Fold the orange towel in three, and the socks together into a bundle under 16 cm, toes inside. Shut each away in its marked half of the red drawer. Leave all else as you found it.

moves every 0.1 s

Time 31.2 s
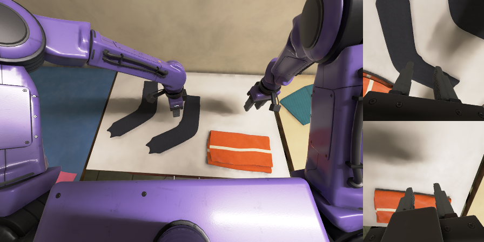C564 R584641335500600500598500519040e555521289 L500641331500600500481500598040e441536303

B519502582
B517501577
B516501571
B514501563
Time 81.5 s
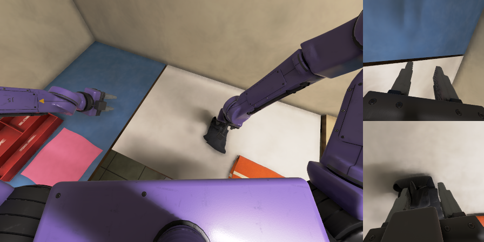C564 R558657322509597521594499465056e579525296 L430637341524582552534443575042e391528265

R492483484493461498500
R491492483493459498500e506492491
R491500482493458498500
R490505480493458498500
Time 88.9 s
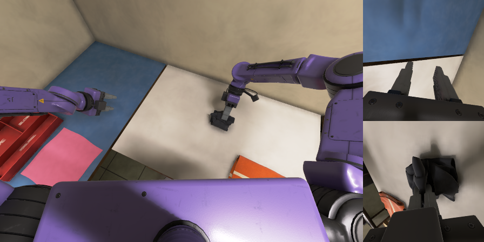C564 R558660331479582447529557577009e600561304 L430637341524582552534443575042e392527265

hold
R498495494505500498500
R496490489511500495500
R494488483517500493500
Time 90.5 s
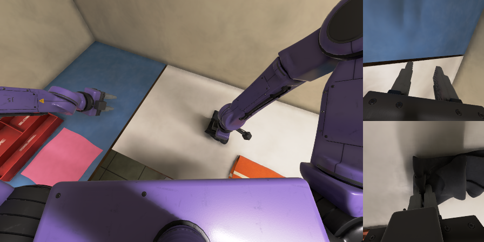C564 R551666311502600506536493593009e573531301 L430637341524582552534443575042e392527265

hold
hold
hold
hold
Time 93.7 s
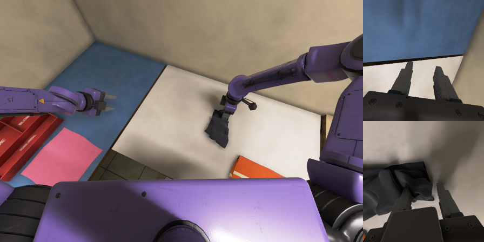C564 R563667342500600499533500594052e596546303 L430637341524582552534443575042e391527265

hold
hold
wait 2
R500501499501500500460
R499501497501500500460
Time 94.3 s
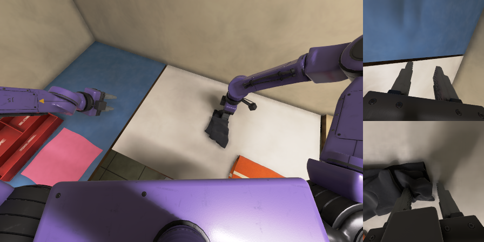C564 R563668341500600500533500594041e596546303 L430637341524582552534443575042e391528265

R499501497500500500460
R499500497
R499501497
R499501496
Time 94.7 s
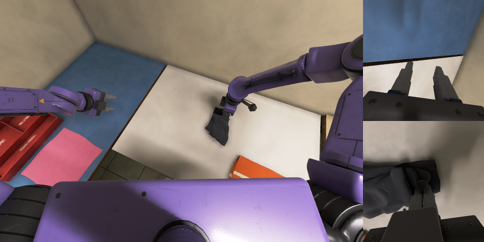C564 R563668340500600500533500594006e596546302 L430637341524582552534443575042e391528265

R499501496
R499501495
R499501495
R499501496
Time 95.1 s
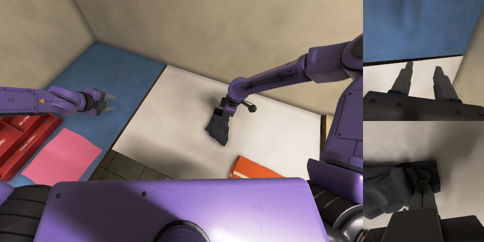C564 R562668339500600500533500594006e595545302 L430637341524582552534443575042e391528265

R499501496
R499501496
R499501496
R498501496
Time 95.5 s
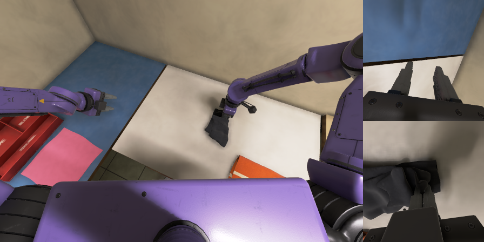C564 R562668338500600500533500594006e595544302 L430637341524582552534443575042e391528265

R498501496
R498501496
R499501497
hold
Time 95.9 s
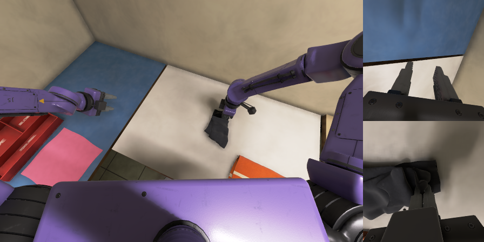C564 R561668337500600500533500594006e594544302 L430637341524582552534443575042e391528265

hold
hold
R500490499503500499500
R499480497507500498500
R494475490512499496500
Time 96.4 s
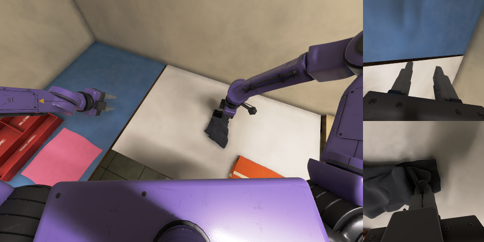C564 R561665336501600503534497594006e593540301 L430637341524582552534443575042e391528265

R490478482515499494500e439452490
R486492474513500495500e423464494
R485507470507500497500e429483499
R488518476498500501500e453502505
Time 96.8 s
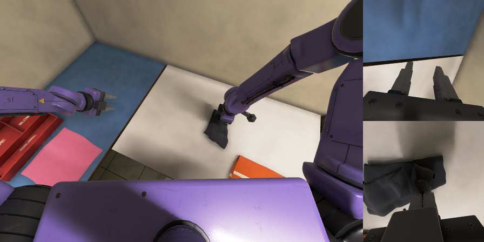C564 R557661330506598518532481593006e573528300 L430637341524582552534442575042e392527265

R493521485492500503500e490514510
R498516494492500503500e509515509
hold
R500504499498500501500
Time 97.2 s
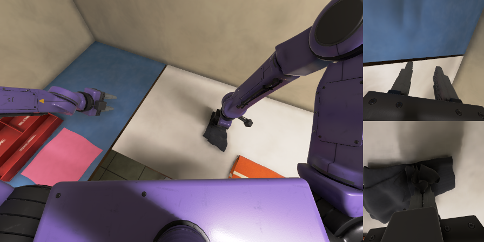C564 R555666326503599511533489594006e570531301 L430637341524582552534443575042e391527265

hold
hold
R501503499
hold
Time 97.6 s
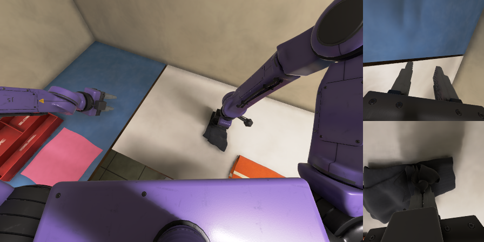C564 R555666326503599510533489594006e571532302 L430637341524582552534443575042e392527265

hold
R497502490497500501540
R494500481494500502540
R491497472492500502540
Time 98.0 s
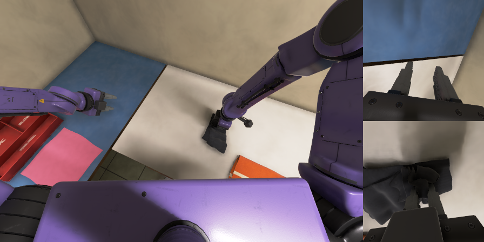C564 R555666324502600508533492594035e573532302 L430637341524582552534443575042e392527265

R490493469492500502521
R489489467494499501500
R487485467496497501500
R486483468498496501500
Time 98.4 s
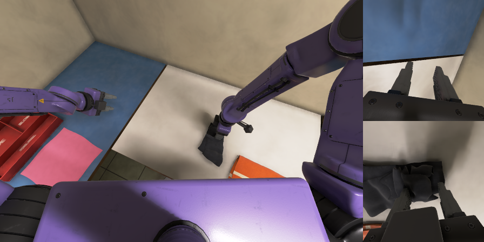C564 R551663314500600501532499595056e574529299 L430637341524582552534443575042e391527265

R486484470499495500500e486481488
R490489479e489487491
Re495494496
hold
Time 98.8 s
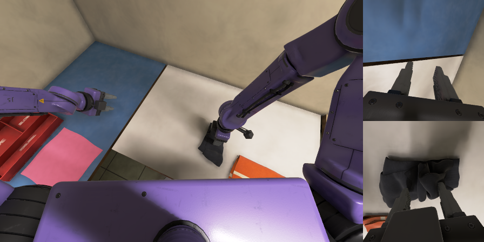C564 R547659306500600500528500596056e571524296 L430637341524582552534443575042e392527265

R500500499
hold
hold
hold
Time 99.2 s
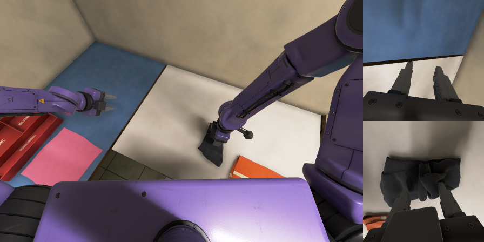C564 R547659306500600500528500596056e570524296 L430637341524582552534443575042e391527265

Re512503502
Re521506503
R498498495500501501500
R494495487500503501500e501496497
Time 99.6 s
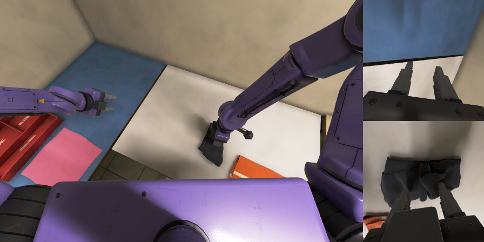C564 R547659305500600500528500596056e575525297 L430637341524582552534443575042e391527265

R487496473500504500500e474490494
R481501458e455492495
R482511455e461505504
R486520462e482521516
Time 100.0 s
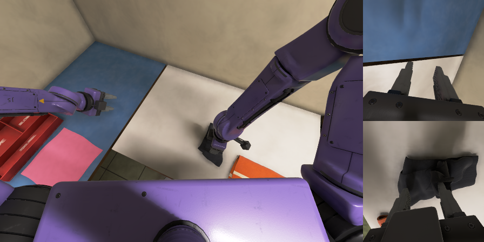C564 R542659295500600500531499595056e565523296 L430637341524582552534443575042e392528265

R492526476e502533524
R496528489e509536524
R499524497e510530519
Re506518511
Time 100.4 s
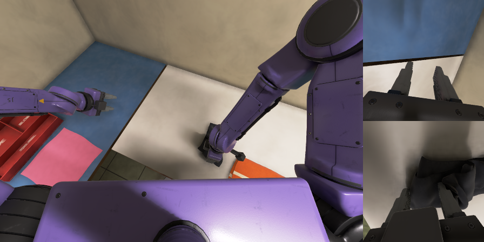C564 R540666289500600500531500595056e565534303 L430637341524582552534443575042e391527265

R499506500500501500497
R500504499500500500490
hold
R500504499498500501509
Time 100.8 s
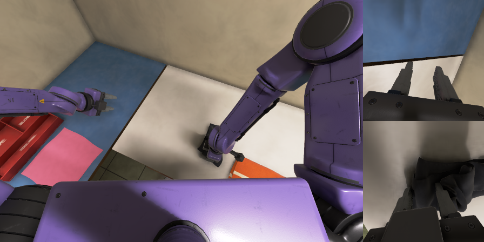C564 R540668289501600502532498595047e566535304 L430638341524582552534442575042e391528265

hold
hold
R501504500
hold
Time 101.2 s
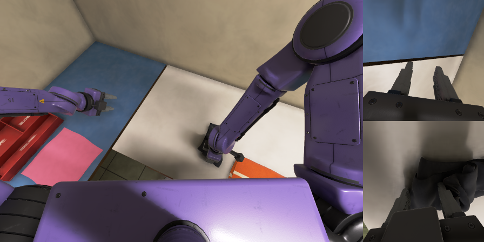C564 R540668289500600501532499595056e566535304 L430638341524582552534442575042e391528266

hold
hold
R501504501499500501490
R502504503499500501490
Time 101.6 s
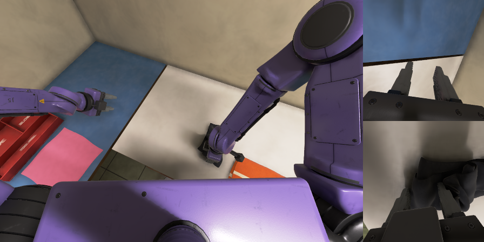C564 R540668289500600502532498595046e567535304 L430638341524582552534442575042e391528265

R502504503498500501490
R502503504498500500490
R502504504498500500490
R502504503498500500490
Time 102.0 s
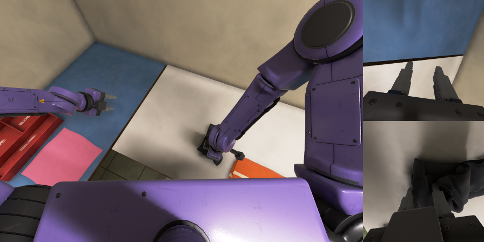C564 R540668290500600501532499595034e566534304 L430638341524582552534442575042e391528265

R502504503499500501490
R502504503499500501490
R502504503499500501490
R502504504499500500490
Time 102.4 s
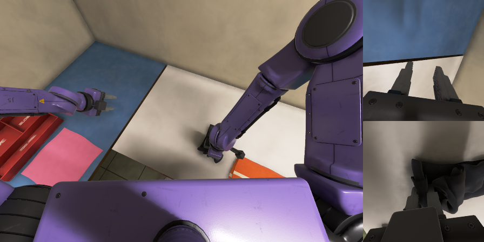C564 R541668292500600501532499595018e566534303 L430638341524582552534442575042e391528265

R502504504499500500491
R502504504499500500494
R502504504499500501494
R502504505499500501495
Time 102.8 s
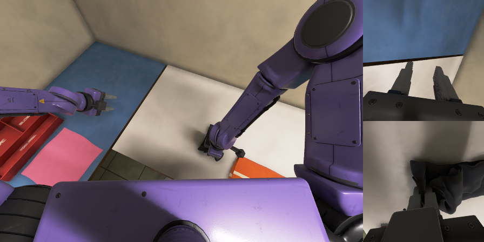C564 R541668293500600501531499595010e565533303 L430638341524582552534442575042e392528265

R503504506
R503504507
R503504507
R502504507
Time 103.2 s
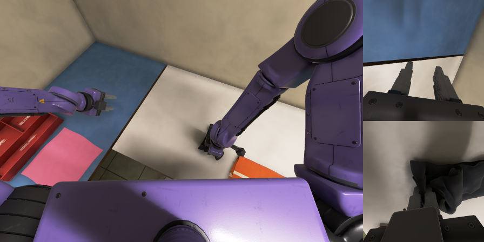C564 R542668294500600500531500595010e565533303 L430637341524582552534442575042e392528266

R502504506
hold
hold
hold
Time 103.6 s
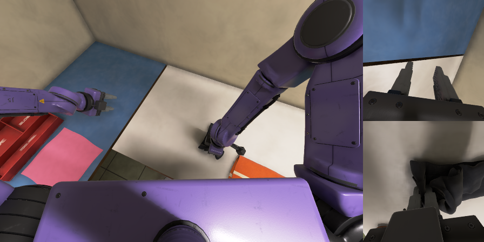C564 R542668295500600500531500595010e565533303 L430637341524582552534442575042e391528265

R502496504497500501500
R501487507495501502500e509487491
R503478512491501503500e560495493
R504471515487501504500e598508493
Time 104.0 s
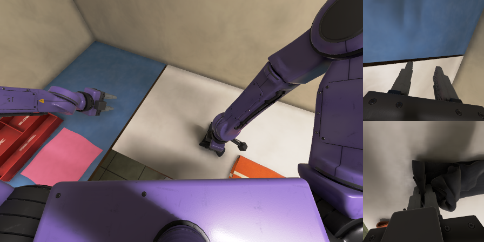C564 R543663297498600495532506594010e569529300 L430637341524582552534442575042e392527265

R509470521482500505500
R512474527479499507500
R512481534477499508500
R512489537477499508500
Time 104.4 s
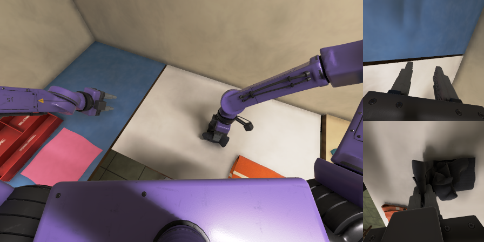C564 R545656305492597476531525592010e598537297 L430637341524582552534443575042e391527265

R512497537478500508500
R512504535479500508500
R510511528482500507500
R507517520485500506500
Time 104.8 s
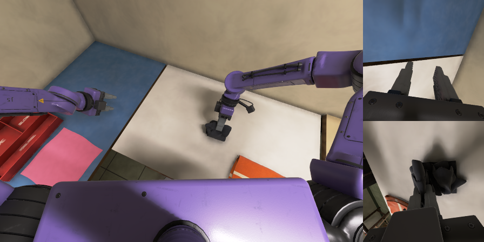C564 R549657317484586451527551581010e603551300 L430637341524582552534443575042e391527265

R503517511490500504500
hold
R500505502
hold
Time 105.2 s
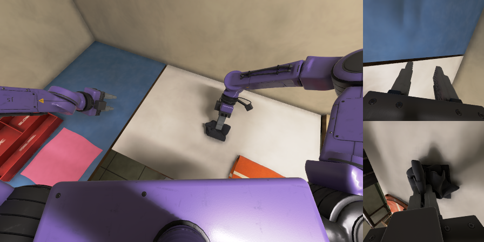C564 R550660319481582446526557578010e601557303 L430637341524582552534443575042e392527265

hold
hold
hold
R499495497499501499524
R499489496499502498500
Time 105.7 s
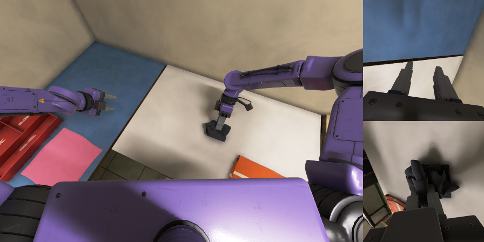C564 R550660319481582446526557578019e601557303 L430637341524582552534443575042e392527265

R501479503498507494500
R505471514496514490500e498483497
R508471522494521486500
R509477524492525482500
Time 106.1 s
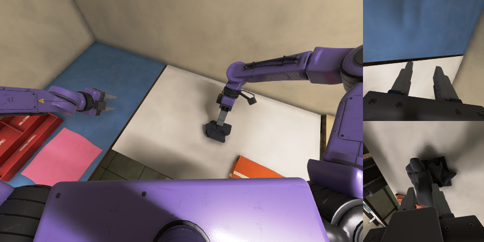C564 R551651323482582445545557569034e601552302 L430637341524582552534443575042e392527265

R509487521491529480500
R507495517490531478500
R507500515490533477500
R506502514490533476500
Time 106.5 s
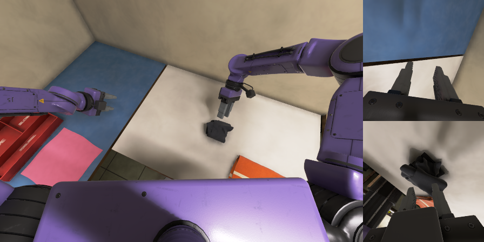C564 R554649329482580442578547541034e594550304 L430637341524582552534443575042e392527265

R506504514490533476500
R506504514491533476500
R507505514491533476500
R507505513491533476500
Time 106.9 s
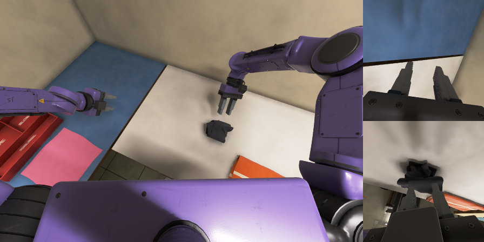C564 R556651333482578440597525503034e587551307 L430637341524582552534443575042e392527265

R507505513490534476500
R506504513491532478500
R504503510493523484500
hold
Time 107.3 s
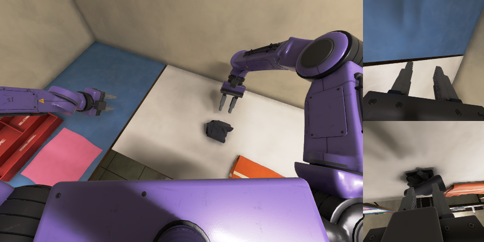C564 R558652337480577439595501470034e583553309 L430637341524582552534443575042e392527265

R501500502499504497500
R500500500
hold
hold
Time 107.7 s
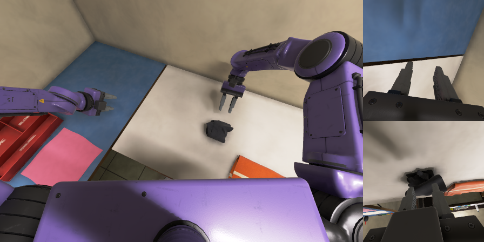C564 R558652337479577439595500468034e582554309 L430637341524582552534443575042e392527265

R498507497497500501494 L514501495497495500500
R495515495494500502500 L530503490494489499500
R493522492491500503500 L548505483491483498500
R492524492490500504500 L558506480489479497500e515504530
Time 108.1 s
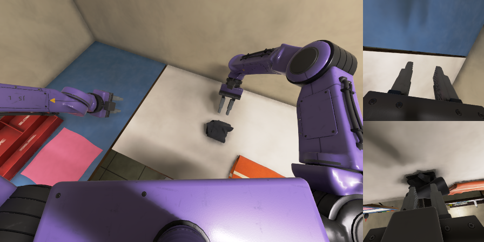C564 R556656336478572434595500468028e581559311 L440638337519585549523447582042e393528268

R492522491490500504500 L564506478488477496500e526502539
R493519491491500503500 L566506477487476496500
R494516490492500503500 L567507476487475496500
R495514490492500503500 L568507475487476496500
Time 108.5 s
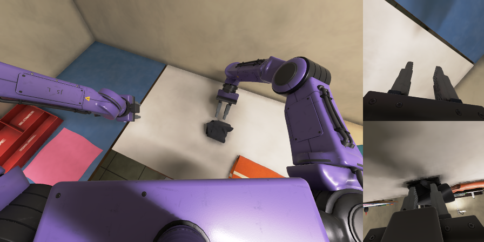C564 R554663333475564427595500468028e579570312 L461641330510591541497460591042e404528281

R496513489493500502500 L568507475487476496500
R496512490493500502500 L568507475487476496500
R496508492 L568507475487476496500e563502528
L569506475487476495500e560506523
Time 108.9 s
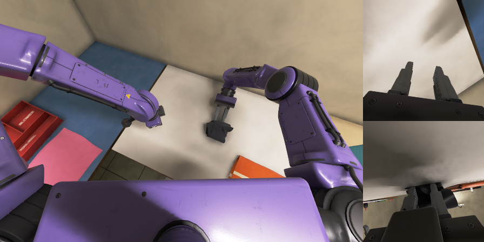C564 R553666330474558423595500468028e577577311 L480643323504595530473472592042e425526293

R499501498 L569506475487476495500e556510519
L569506475487475495500e555513516
L569507475487475495500e553516514
L569508475487475496500e551519511
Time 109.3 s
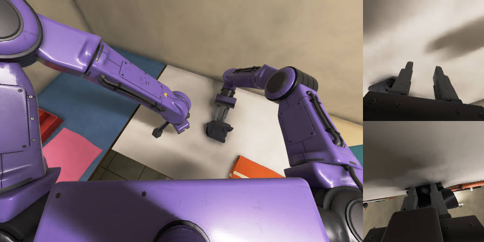C564 R553666329474558423595500468028e577577311 L506645313501599515444488582042e444530299

L569510477488475496500e553521508
L568513478490474497500e555524504
L567517480492473498500e557527500
L565521481494473499500e552537501
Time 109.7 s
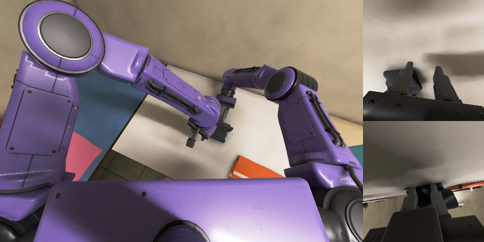C564 R553666329474558423595500468028e577577311 L528650306501600504422498563042e462538301

L559526484496474500500e542547504
L550530489497477500500e531556507
L535532495498484500500e517555508
L520532501e507548507
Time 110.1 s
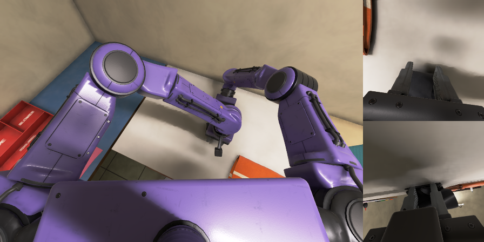C564 R552667329474558423595500468028e577577311 L544659301499600499409500543042e475554303

L509531505e502543506
L503529506e497536505
L500521505e496526504
L499512503e497514502
